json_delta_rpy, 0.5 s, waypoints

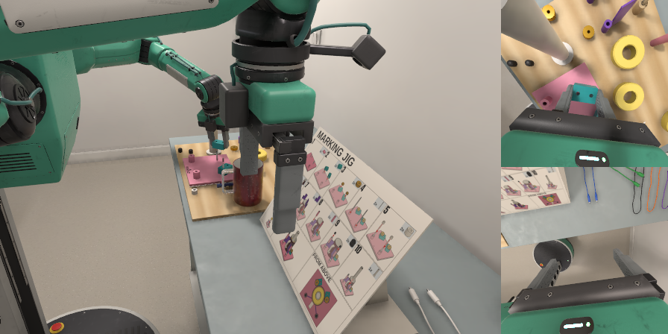R 424 -549 384, 0 0 -100, 0 -100 0, 110. L 540 277 91, 17 20 -97, 77 -64 0, 43. Base. Camera 313 -871 579, 26 86 -44, 96 -28 2

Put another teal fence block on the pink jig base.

{"right": {"position": {"x": -0.2, "y": 0.1, "z": 0.1}, "rotation": {"roll": 0.0, "pitch": -0.1, "yaw": 0.0}}, "left": {"position": {"x": -0.5, "y": -2.3, "z": -9.9}, "grip": 0.30}, "base": {"forward": 0.0, "left": 0.1, "turn_left": 0.0}}
